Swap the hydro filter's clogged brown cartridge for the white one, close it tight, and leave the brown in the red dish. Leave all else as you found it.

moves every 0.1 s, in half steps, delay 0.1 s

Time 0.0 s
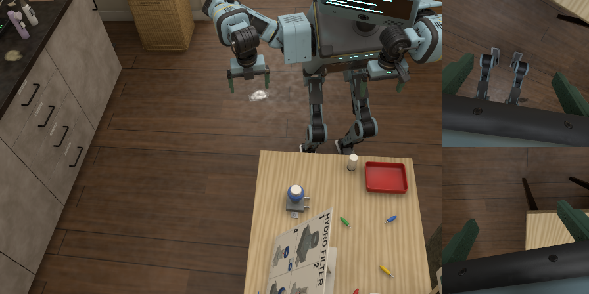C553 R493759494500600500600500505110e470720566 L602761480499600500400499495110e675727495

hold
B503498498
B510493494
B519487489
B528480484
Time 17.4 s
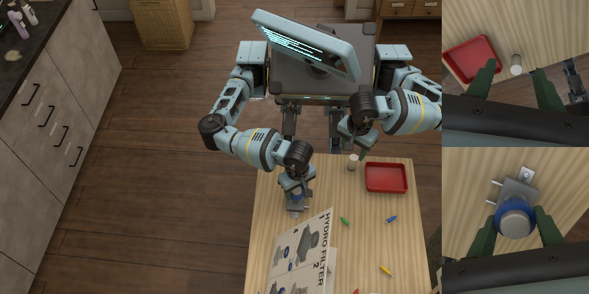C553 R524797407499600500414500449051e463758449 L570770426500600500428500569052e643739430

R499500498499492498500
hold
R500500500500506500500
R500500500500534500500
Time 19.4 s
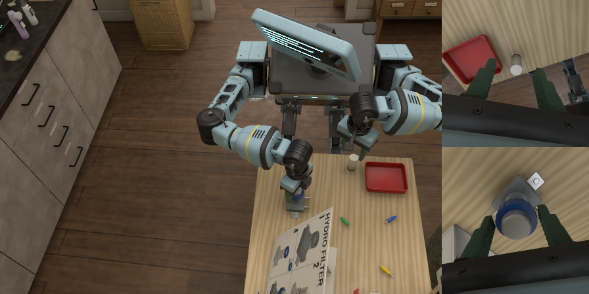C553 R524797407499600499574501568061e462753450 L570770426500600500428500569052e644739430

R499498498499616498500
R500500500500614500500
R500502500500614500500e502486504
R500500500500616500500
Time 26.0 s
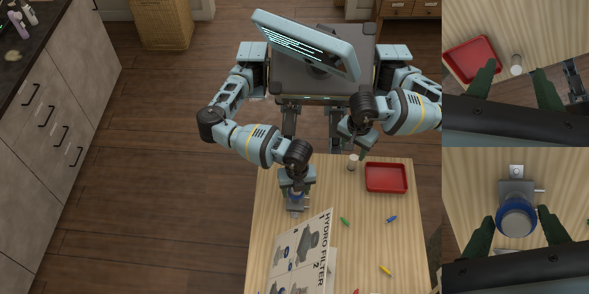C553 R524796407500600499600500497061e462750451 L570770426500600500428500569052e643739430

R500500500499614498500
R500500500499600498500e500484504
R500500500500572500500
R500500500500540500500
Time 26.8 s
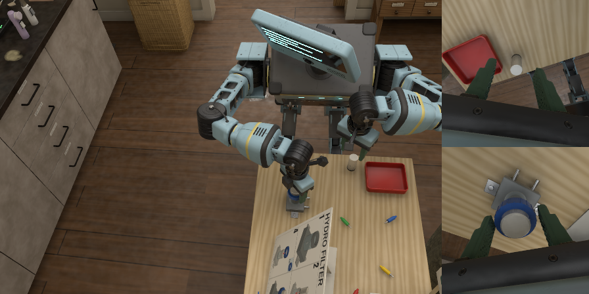C553 R524797407499600500551500414061e462747451 L570770426500600500428500569052e643739430

R500500500500500500475
hold
hold
hold
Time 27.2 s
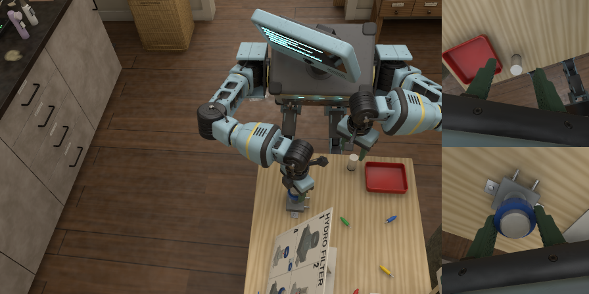C553 R524797407499600500551500414051e462747451 L570770426500600500428500569052e643739430

R500500500500480500500
R500500500500448500500
R500500500500420500500
R500500500500400500500e499508498
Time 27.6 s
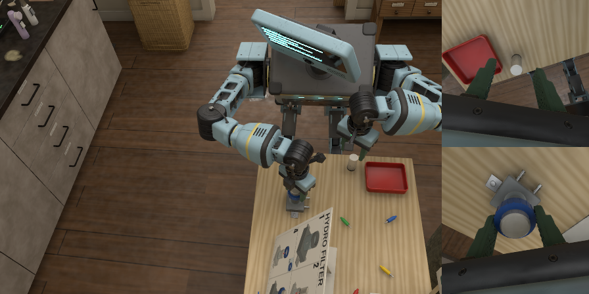C553 R524797407499600500571500430051e462748451 L570770426500600500428500569052e643739430

R500500500500388500500
R500500500500384500500
R498500501501384502500e499510498
R498500501501384502500
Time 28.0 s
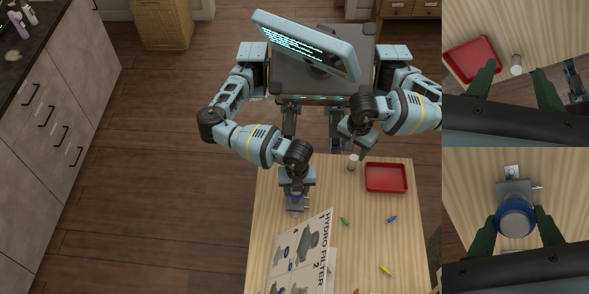C553 R524797407500600500600500506051e462751450 L570770426500600500428500569052e643739430

R498500501501386502500
R498500501501386502500e503508497
R498500501501384502500
R496500500499384503500e498502501
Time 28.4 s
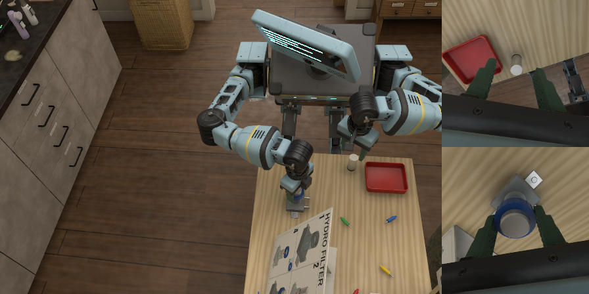C553 R525796407500600500560500580051e462753450 L571770426500600500428500569052e643739430

R496500500499384503500
R496500500499386503500
R496500500499386503500e503506497
R497500499499384503500
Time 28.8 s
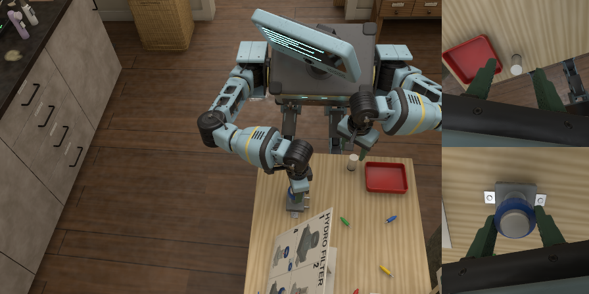C553 R525796407500600501477500597051e462755449 L571770426500600500428500569052e644739430

R497500497498384501500e498504501
R497500497498386501500
R497500497498386501500
R497500497498384501500e496504502
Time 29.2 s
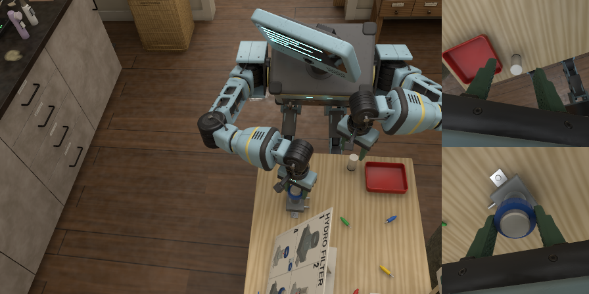C553 R525796407500600501411500545051e462756449 L570770426500600500428500569052e643739430

R497498497498384501500
R497498497498386501500
R498498496498402501500e498504501
R498496496498430501500
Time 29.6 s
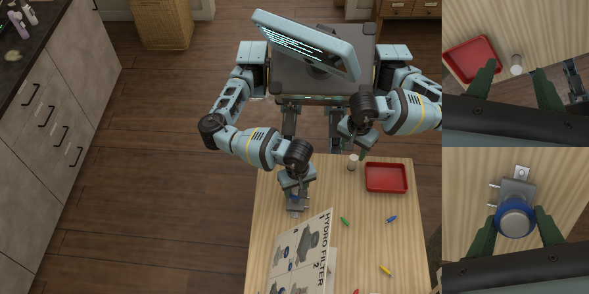C553 R524796407500600500408500462051e463758449 L570770426500600500428500569052e643739430

R499498498500458500500
hold
R499500498
hold
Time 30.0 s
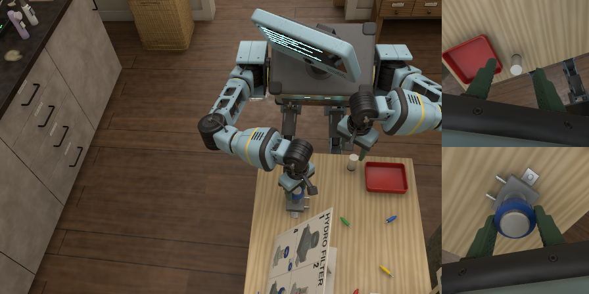C553 R524796407500600500421500439051e463758449 L570770426500600500428500569052e643739430

hold
R499498498498500501510
R499498498498500501507
hold
hold
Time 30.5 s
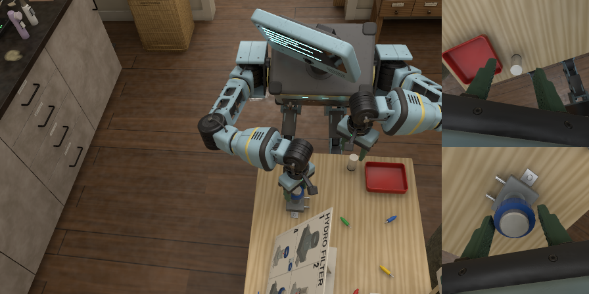C553 R524796407499600500421499439058e463758449 L570770426500600500428500569052e644739430

R500492500
R503478501e500478504
R503474501e503470503
R501484502e502472504
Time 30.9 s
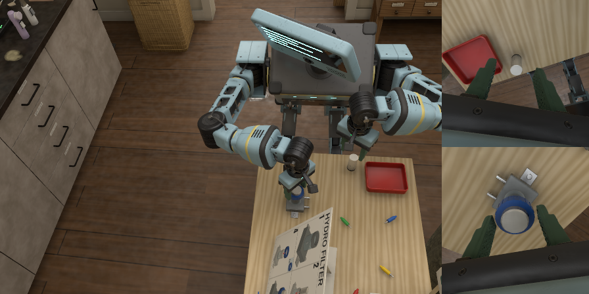C553 R524792407499600499421499439058e463756449 L570770426500600500428500569052e644739430

R500496500e501486502
Re499490503
hold
hold
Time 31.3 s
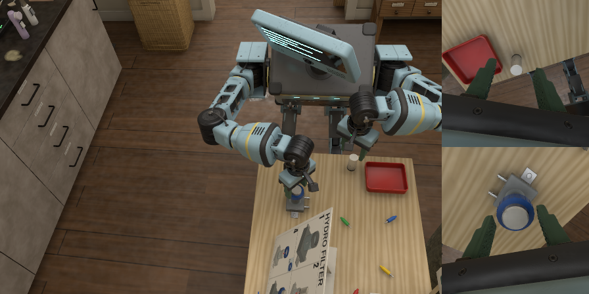C553 R524791407499600500421499439058e463752450 L570770426500600500428500569052e643739430

R500502500500500500460
R500500500500500500460
R500500500500500500460
R500500500500500500465
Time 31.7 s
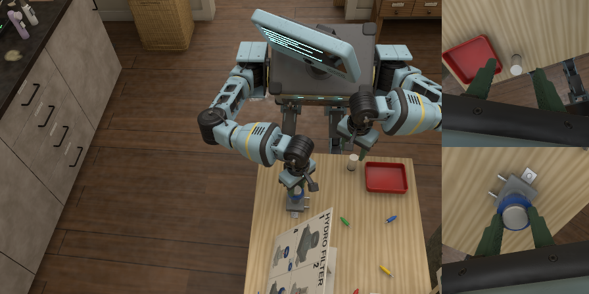C553 R524791407499600500421499439035e463752450 L570770426500600500428500569052e643739430

hold
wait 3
R500490500
R500480500
R500470500
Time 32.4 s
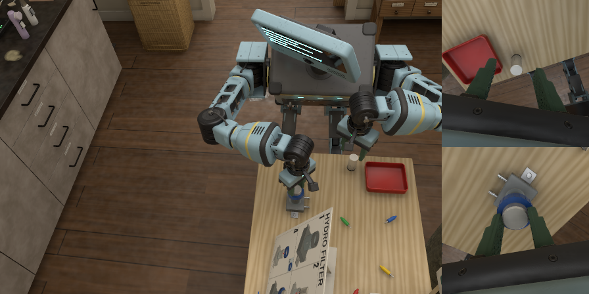C553 R524790407499600500421499439035e463752450 L570770426500600500428500569052e643739430

R499464503500502500500
R493460520500514500500e490470513
R485462538500528500500e474454526
R478476557500544500500e459464532
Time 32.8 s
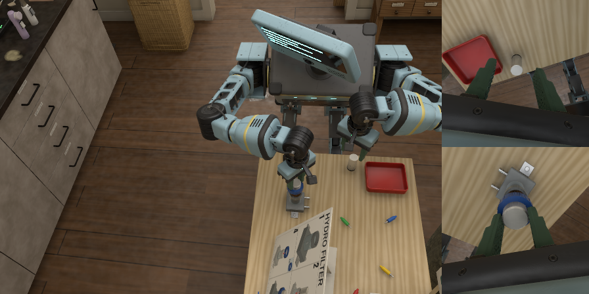C553 R523782410499600499417499445035e463747451 L571770426500600500428500569052e643739430

R474492569502554499500e447484535 L496500500
R470502575502556499500e447492535 L477506490
R470500575500556500500e449488538 L453508480
R470500575500558500500 L430512472
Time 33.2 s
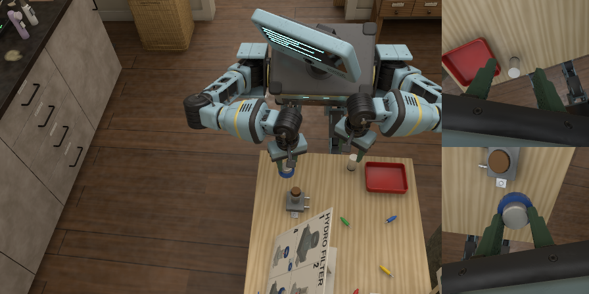C553 R518780424500600499402499481035e452742458 L567771425500600500428500569052e642739429

R470500575502558499500 L415516468
R470502575502556499500 L408518464
R471502572500556500500 L405516463
R476500562500548500500 L405516463
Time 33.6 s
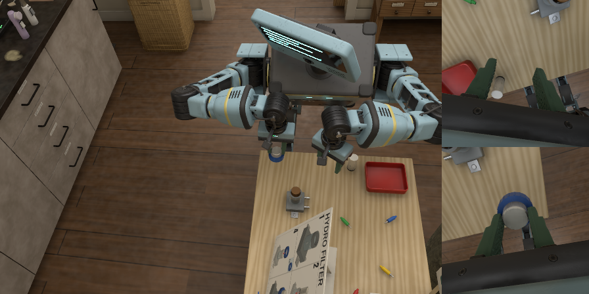C553 R511780441500600500403500524035e442740467 L549774417501600501428500569052e625740426

R481500549502536499500 L407520463e406502508
R489500526502520499500 L412530465
R497500508 L425540470
R502500499500502500500 L451546481
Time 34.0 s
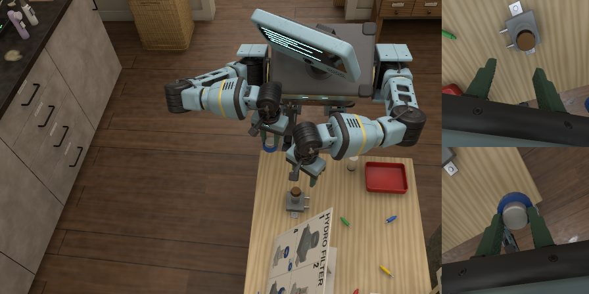C553 R507780449500600500411500546035e436739474 L529780410501600501428500569052e604742427

R502500499 L478546489
L494528496
hold
L500500500498500501500
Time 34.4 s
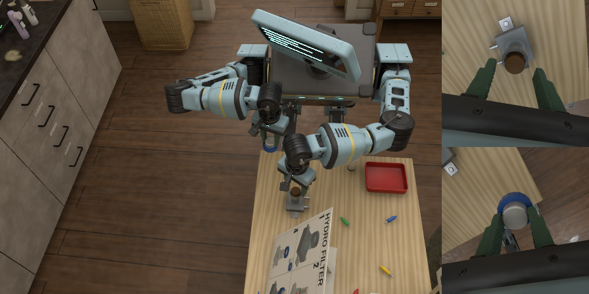C553 R508780449500600500411500546035e436739474 L524787408501600501428500569052e597747427

hold
L500502500500500500494
L499510498
L499520498
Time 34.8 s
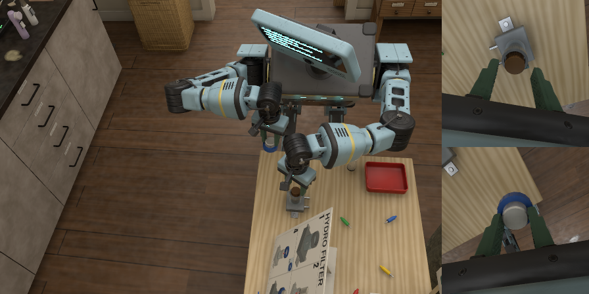C553 R508780449500600500411500546035e436739474 L524788408500600500428500569046e597747427

L501524497
L501520497
L499512498
L499506498
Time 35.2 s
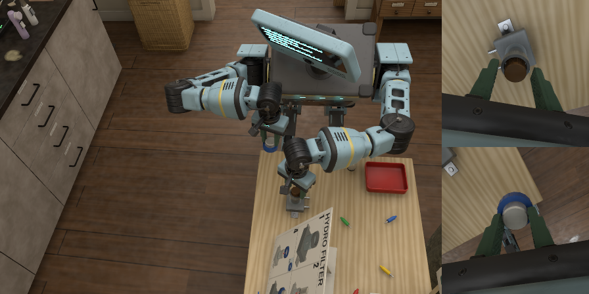C553 R508780449500600500411500546035e436739474 L524792407500600500428500569046e598749426

hold
hold
L500500500500500500460
L501500502500500500460
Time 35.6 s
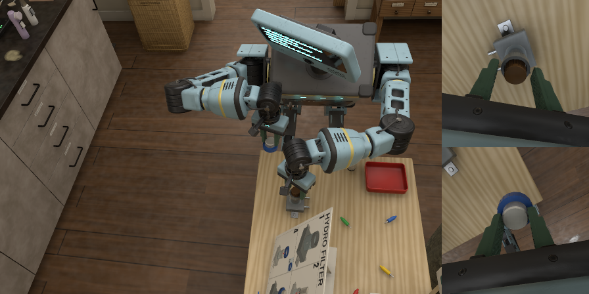C553 R508780449500600500411500546035e436739474 L524793407500600500428500569045e598750426

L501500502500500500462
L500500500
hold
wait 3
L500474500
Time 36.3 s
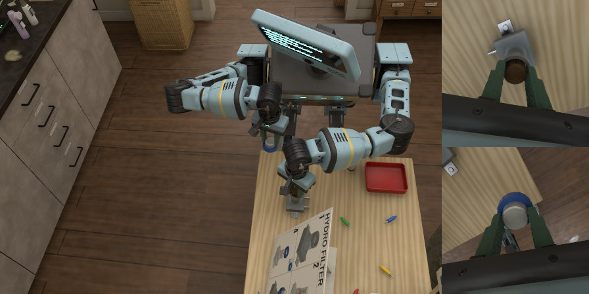C553 R508780449500600500411500546035e436739474 L524793407500600500428500569028e598750426

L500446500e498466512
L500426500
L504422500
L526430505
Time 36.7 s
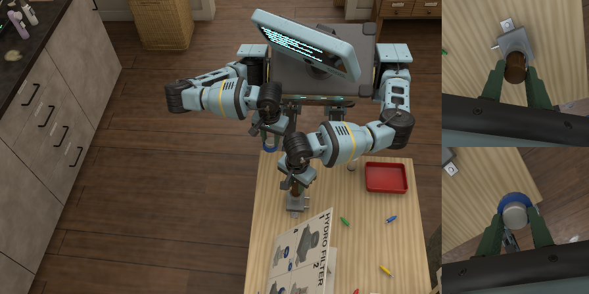C553 R508780449500600500411500546035e436739474 L524783407500600500428500569029e597744428

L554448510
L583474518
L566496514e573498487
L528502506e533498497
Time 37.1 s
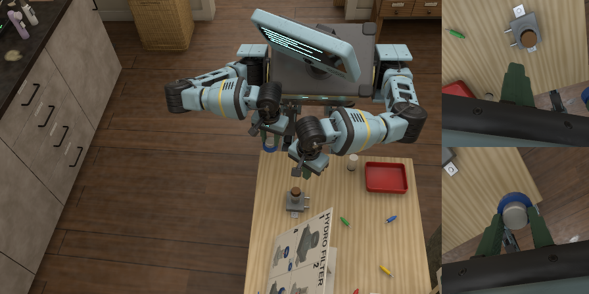C553 R508780449500600500411500546035e436739474 L535771409500600500428500569000e607739427

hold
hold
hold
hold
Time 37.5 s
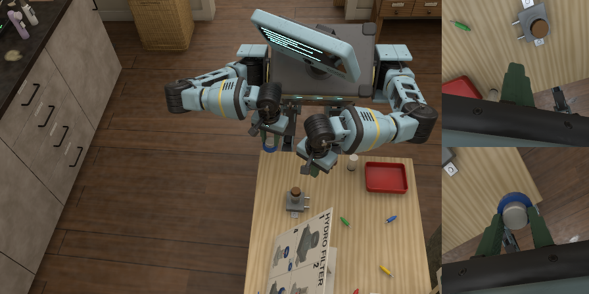C553 R508780449500600500411500546035e436739474 L538772410500600500428500569000e611739427

hold
hold
L481516497500500500540
L462534492500500500540
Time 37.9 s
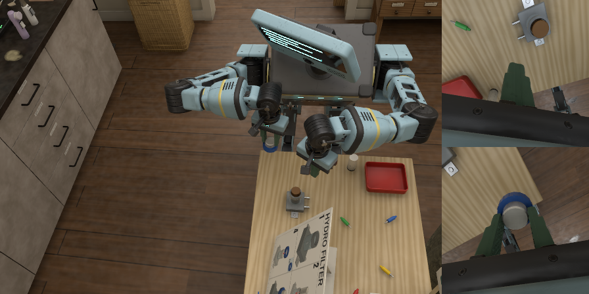C553 R508780449500600500411500546035e436739474 L538772410500600500428500569000e611739427

L443550489500500500540
L436558487500500500528
L453556491
L476546495
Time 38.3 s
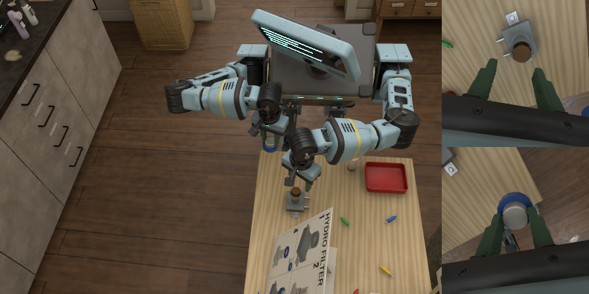C553 R508780449500600500411500546035e436739474 L526783408501600501428500569050e600744427

L492526497
L497508499
hold
hold
L500518500500500500496
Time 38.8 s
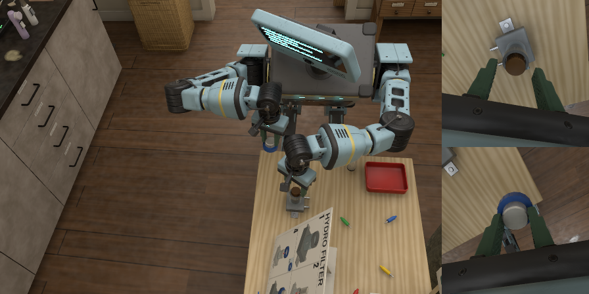C553 R508780449500600500411500546035e436739474 L524788407500600500428500569050e597747427

L498534501e507512497
L498528501
L500508500
hold
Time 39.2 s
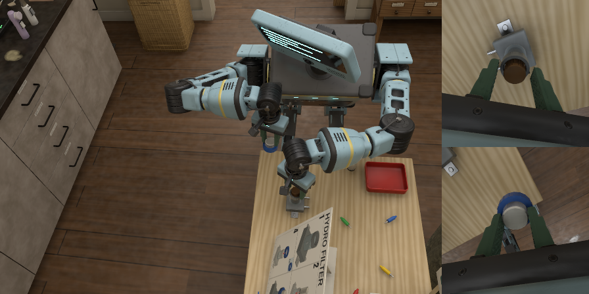C553 R508780449500600500411500546035e436739474 L524793407500600500428500569046e598749426

L500500500500500500460
L500500500500500500460
L500500500500500500468
hold
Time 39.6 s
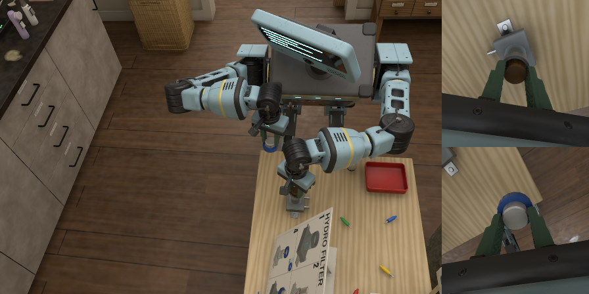C553 R508780449500600500411500546035e436739474 L524793407500600500428500569028e598749426

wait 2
L500474500
L500446500
L500426500
L504422500
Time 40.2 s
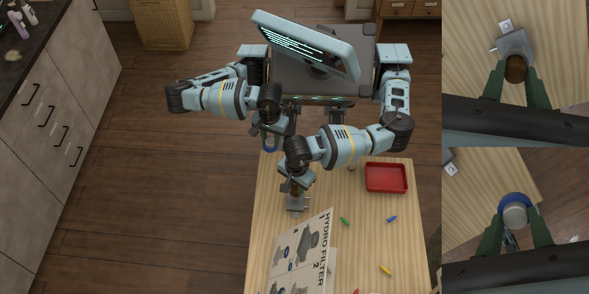C553 R508780449500600500411500546035e436739474 L524787407500600500428500569028e597746427

L526432506e518460508
L554448510
L582474516
L602498521
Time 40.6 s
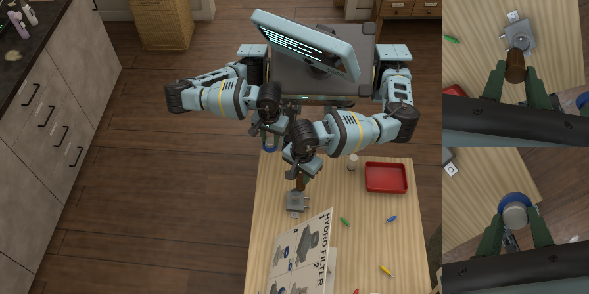C553 R508780449500600500411500546035e436739474 L530772408500600500428500569028e601739429

L609508522e616510487
L611510524e613508497
L611508524502500499500e613508506
L609508524e614494520
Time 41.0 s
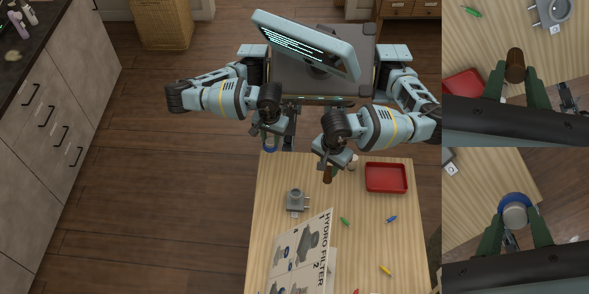C553 R508780449500600500411500546035e436739474 L553773413500600499428500569028e626740426

L609508524e612492530
L609508524
L611508524
L609512522502500499500
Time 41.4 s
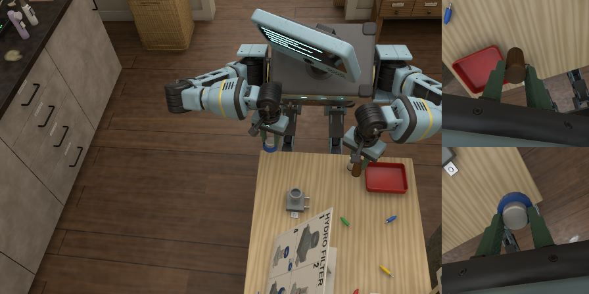C553 R508780449500600500411500546035e436739474 L577774419500600499428500569028e650740432

L602526521
L590542519e587534549
L559552512
L526550506
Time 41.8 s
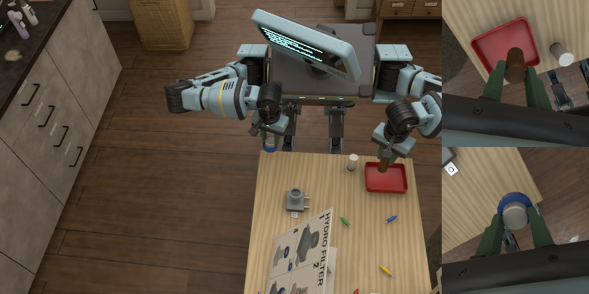C553 R508780449500600500411500546035e436739474 L599780424500600500428500569028e671747442

L507532501
hold
hold
hold
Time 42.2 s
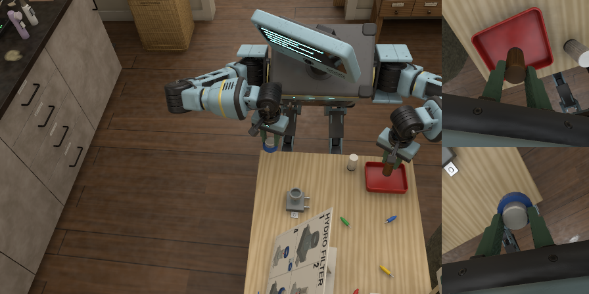C553 R508780449500600500411500546035e436739474 L602787424500600500428500569028e674751444

L500518500
L500534500
L500538500
L500532500
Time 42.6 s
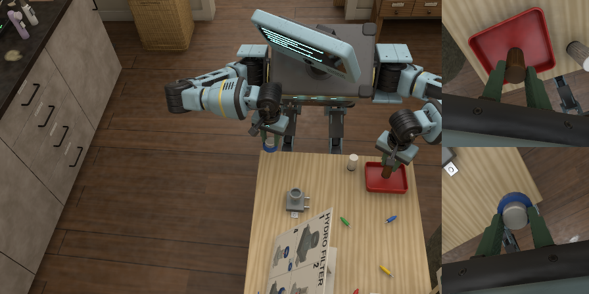C553 R508780449500600500411500546035e436739474 L602792424500600500428500569028e675753444

L500526500
L500518500
L500510500
L500504500500500500524
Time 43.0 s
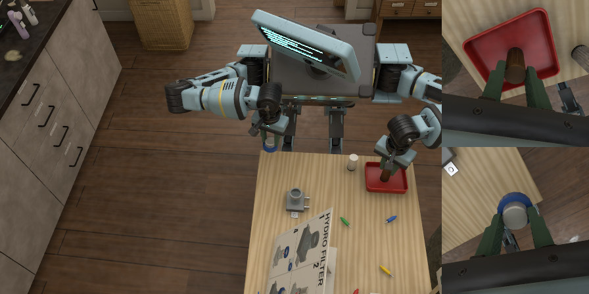C553 R508780449500600500411500546035e436739474 L602797424500600500428500569028e675756444

hold
hold
hold
hold
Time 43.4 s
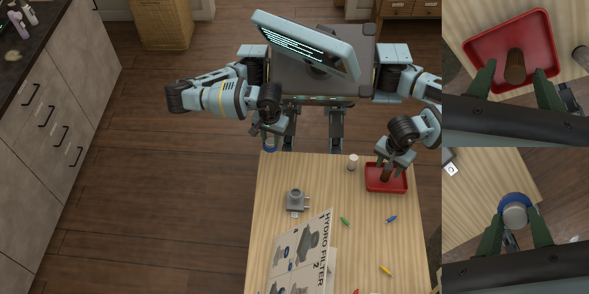C553 R508780449500600500411500546035e436739474 L602797424500600500428500569052e676756444

hold
L498472501
L491450504
L462456522e469464482
L431476541
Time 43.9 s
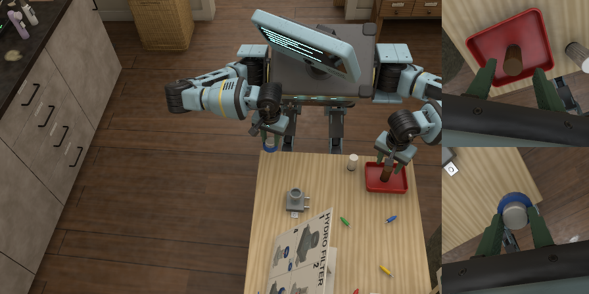C553 R508780449500600500411500546035e436739474 L600790425500600500428500569052e674754443

L415496550
L414508548
L428510540
L450508531e453484480
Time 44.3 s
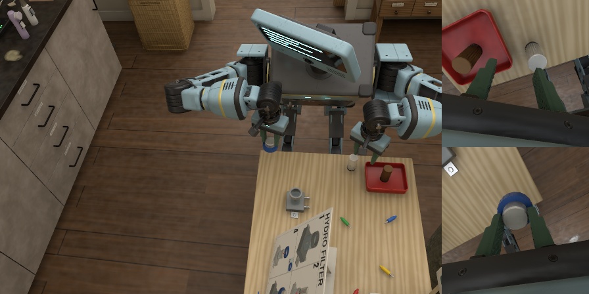C553 R508780449500600500411500546035e436739474 L582790435501600500428500569052e660748435

L475504517
L492500506
hold
hold
L500514500
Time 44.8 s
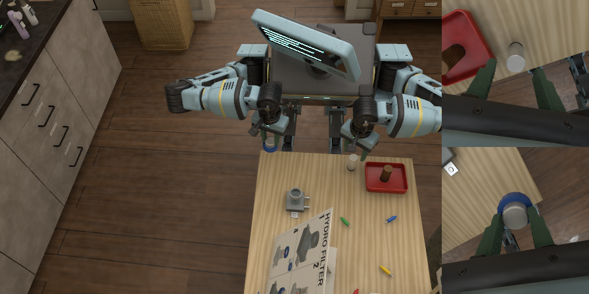C553 R508780449500600500411500546035e436739474 L577791439500600500428500569052e654745432

L500528500
L500532500
L500526500
L500516500
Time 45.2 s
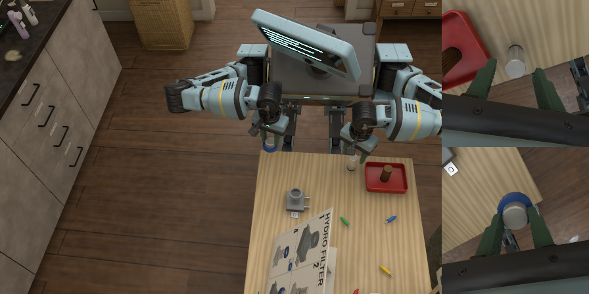C553 R508780449500600500411500546035e436739474 L577795438500600500428500569052e654748431

hold
L500502500
L500500500500500500460
L500500500500500500460
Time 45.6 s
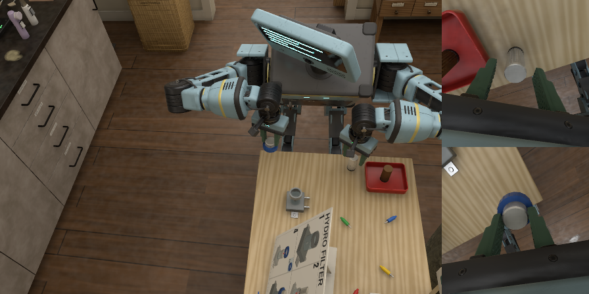C553 R508780449500600500411500546035e436739474 L577797438500600500428500569052e654749431

L500500500500500500460
L500500500500500500465
hold
hold
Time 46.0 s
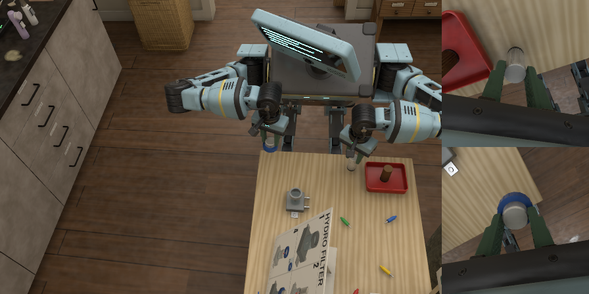C553 R508780449500600500411500546035e436739474 L577797438500600500428500569028e654749431

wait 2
L500476500
L497448499
L489424494
L479414487
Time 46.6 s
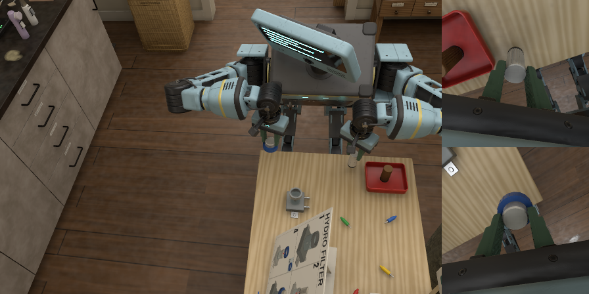C553 R508780449500600500411500546035e436739474 L577790438500600500428500569028e653747431

L459424474e452454498
L437444463
L421470455
L414490449498500501500
